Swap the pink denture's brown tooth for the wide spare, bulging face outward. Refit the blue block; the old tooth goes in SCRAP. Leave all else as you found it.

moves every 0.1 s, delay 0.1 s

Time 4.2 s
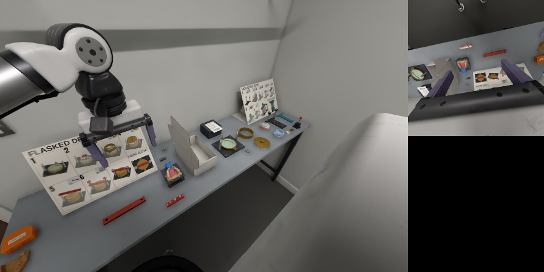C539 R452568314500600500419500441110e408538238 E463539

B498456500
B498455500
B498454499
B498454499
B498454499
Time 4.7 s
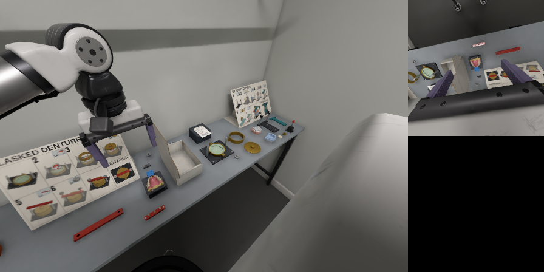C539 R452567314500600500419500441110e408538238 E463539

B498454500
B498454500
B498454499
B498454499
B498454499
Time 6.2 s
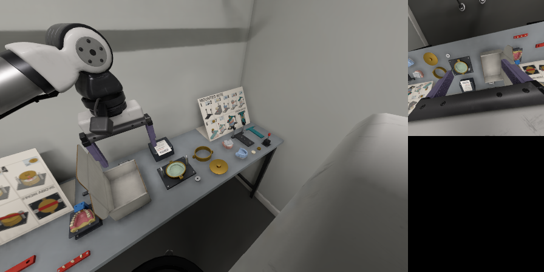C539 R452567314500600500419500441110e408538238 E463539

B499469499
B498472499
B499474500
B499476500
B499478500
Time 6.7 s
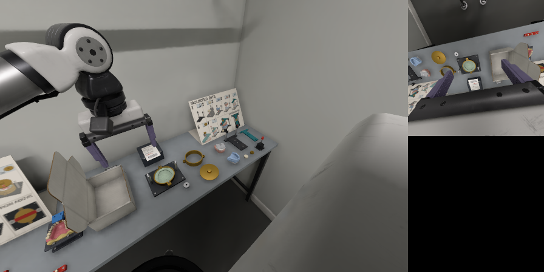C539 R452567314500600500419500441110e409538239 E463539

B499481500
B499484500
B500486500
B500489500
B500491500
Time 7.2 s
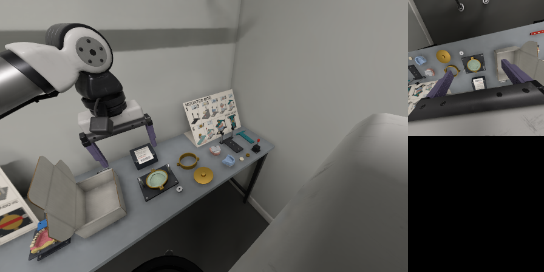C539 R452567314500600500419500441110e410538239 E463539

B499494499
hold
hold
hold
hold
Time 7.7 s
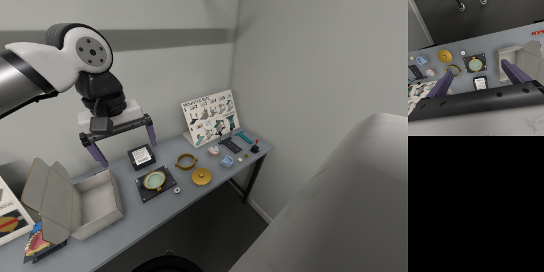C539 R452567314500600500419500441110e410538239 E463539

hold
E502500
E516502
E543505
E577510
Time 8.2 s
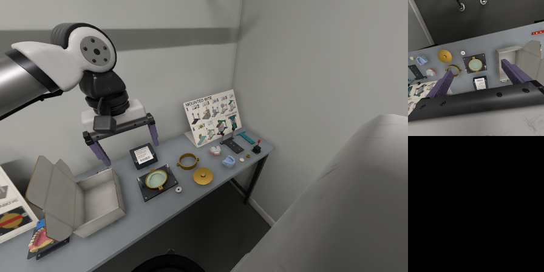C540 R454567315500600500417500444110e410538242 E465539

E609514
E633516
E645518
E644517
E630516
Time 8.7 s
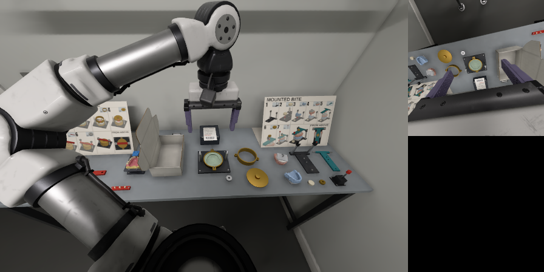C544 R512566326500600500400500502110e434537292 E501544

E605513
E570509
hold
hold
hold
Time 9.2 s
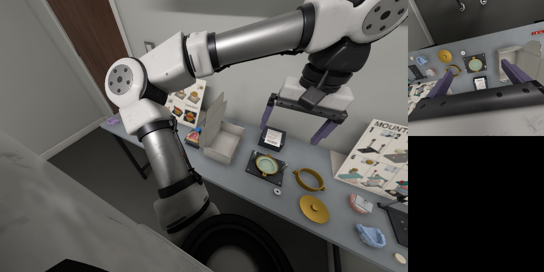C547 R552565312500600500411500545110e467536315 E527547

hold
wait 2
R499500501500499500460
R493502506499494497460
R486504513497487494460
R476507522495479491500
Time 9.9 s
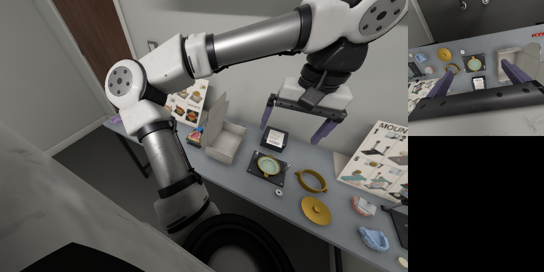C547 R552565313503600499409503541110e466537315 E528547

R468509530495471488500
R461510537497464485460e446529468
R457510542499460484468e447526459
R453509544501458486500
R451509545503457489500
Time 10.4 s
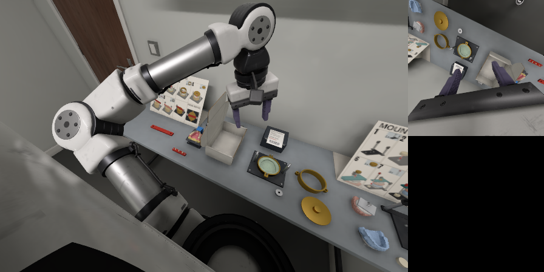C547 R533570331528596503406529481070e442550302 E528547

R450510545504456492500
R449512546504456496500
R448515546501455500500e491487472
R449518545498455503500
R453524544493456505500
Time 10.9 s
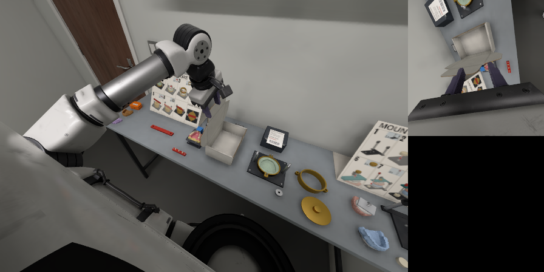C547 R508576353525592529446539425052e428554282 E528547

R458530543488457505500e515488523
R466537542483458503500e520503541
R474542541480459501500e524510547
R485547540480459498500
R495549539484458496500
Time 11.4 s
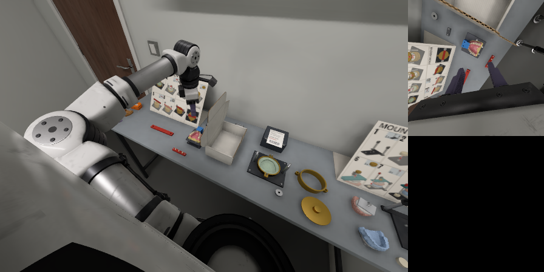C547 R487593376501599514517514402052e436551294 E528547

R506551538490458497500
R513552536495459499500
R516551529499465502500
R516547521502474504500
R513536512502485504500
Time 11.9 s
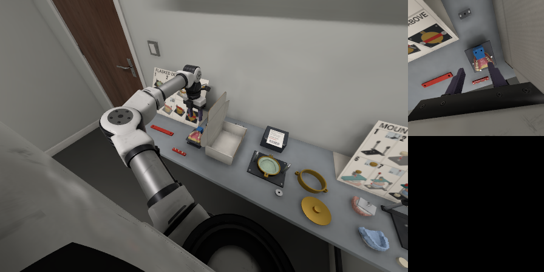C547 R489622396502600498582497443052e449562314 E528547

R508525506501494502500
R504513502
R502505500501500500500
hold
hold
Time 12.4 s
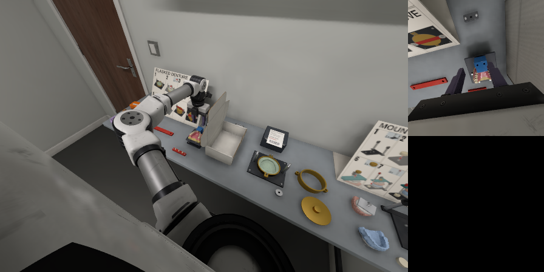C547 R492632398500600500587500451052e452567318 E528547

hold
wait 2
R502508498
R504516495
R505520494
R504519495
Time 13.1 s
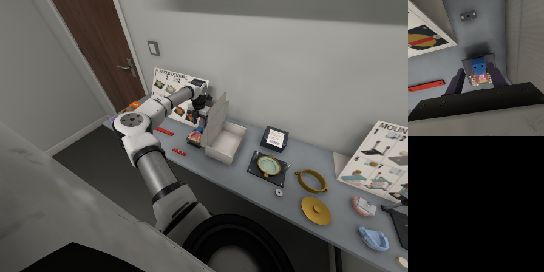C547 R493636397500600500587500451052e452569317 E528547

R502516497
R501513498
R500507499
hold
hold
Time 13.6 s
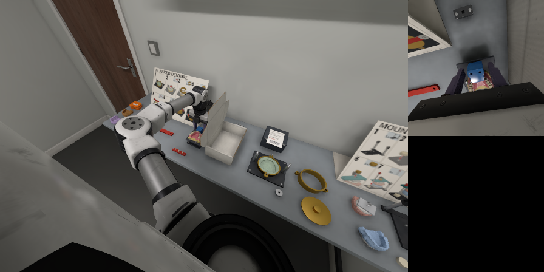C547 R494643396500600500587500451052e451572317 E528547

R500500500500500500495
hold
hold
hold
R500500500500500500495
hold
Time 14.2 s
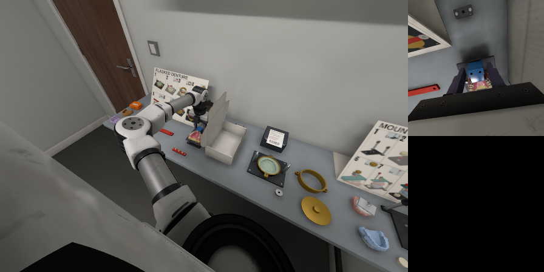C547 R494643396500600500587500451042e451572317 E528547

R500500500500500500495
hold
R500499500500500500495
hold
R501500500500500500495
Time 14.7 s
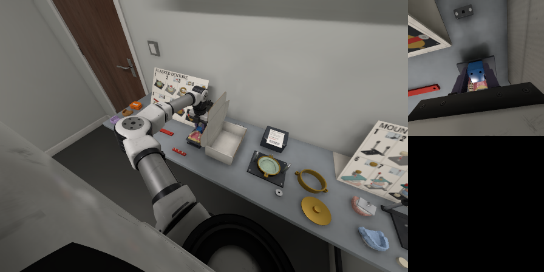C547 R494643396500600500587500451034e451572317 E528547

hold
hold
R500500500
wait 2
R500491500500500500490
R501483502
R507483513
R514490525
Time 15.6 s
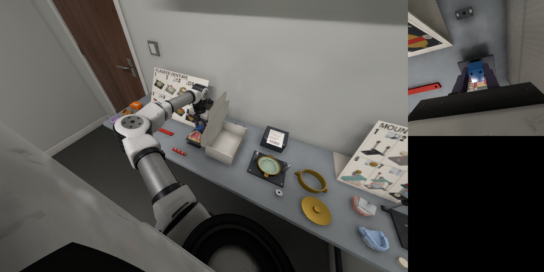C547 R494640396500600500587500451033e451570317 E528547

R518507531
R516522529
R509532517
R503534506
R500526500
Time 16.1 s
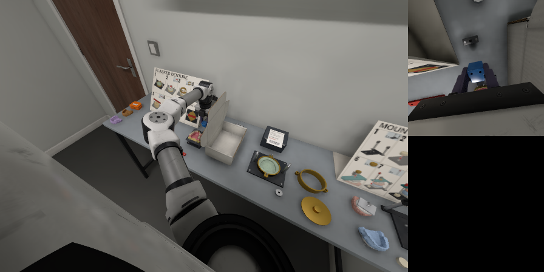C547 R501643408500600499587500451033e465576327 E528547

R500516499
R500508499
R500503500500500500515
hold
hold
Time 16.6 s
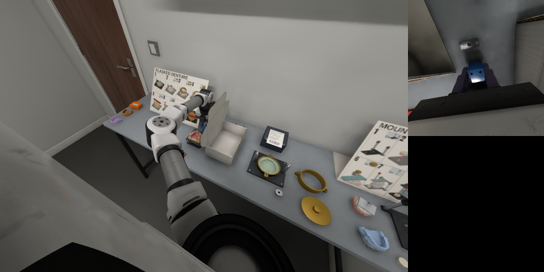C547 R501653409500600500587500451033e466580327 E528547

hold
hold
hold
hold
hold
R500486500
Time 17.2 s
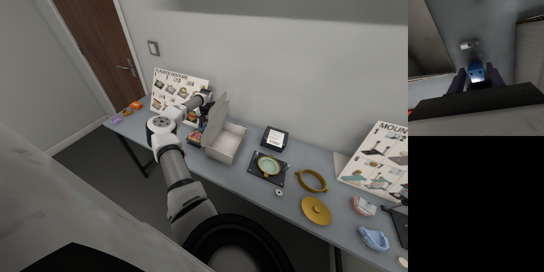C547 R501653409500600500587500451048e466580327 E528547

R500470500500499500500
R499453498498496500500
R497446495495491499465
R495454490490480498500
R492469483485469497500
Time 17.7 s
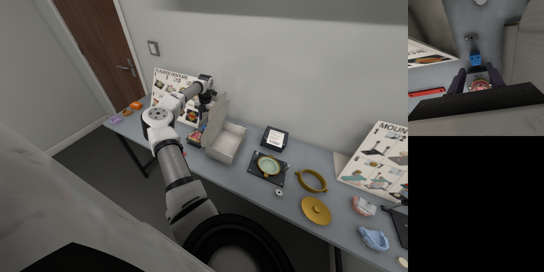C547 R500632407501600495592497460048e466571327 E528547

R492483480482461497500
R492491478480458497500
R492496478479457496500
R492499479480458496500
R493503480481459496500
